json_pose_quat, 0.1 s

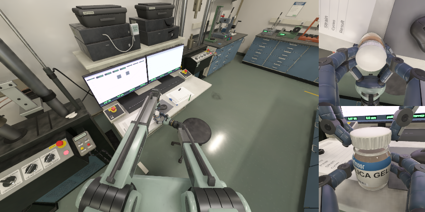R 675 65 40, 49 86 -15, 87 -50 0, 57, tips 0 -37 145, 12 38 147, -12 38 147. L 680 69 96, 0 0 -100, 85 -52 0, 47, tips 0 32 145, 12 -31 146, -12 -32 147. Camera 41 5 857, 69 4 -72, 6 -100 0
{"right": {"position": [0.675, 0.065, 0.040], "rotation": [0.326, -0.655, -0.381, -0.565], "gripper": 0.057, "thumb": [0.000, -0.037, 0.145], "index": [0.012, 0.038, 0.147], "middle": [-0.012, 0.038, 0.147]}, "left": {"position": [0.680, 0.069, 0.096], "rotation": [0.000, -0.873, -0.488, 0.001], "gripper": 0.047, "thumb": [0.000, 0.032, 0.145], "index": [0.012, -0.031, 0.146], "middle": [-0.012, -0.032, 0.147]}}

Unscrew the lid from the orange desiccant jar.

{"right": {"rotation": [0.326, -0.656, -0.381, -0.565], "gripper": 0.042, "thumb": [0.000, -0.012, 0.138], "index": [0.012, 0.016, 0.142], "middle": [-0.012, 0.016, 0.142]}, "left": {"position": [0.679, 0.069, 0.100], "rotation": [0.000, -0.841, -0.541, 0.001], "gripper": 0.032, "thumb": [0.000, 0.007, 0.137], "index": [0.012, -0.012, 0.141], "middle": [-0.012, -0.010, 0.141]}}
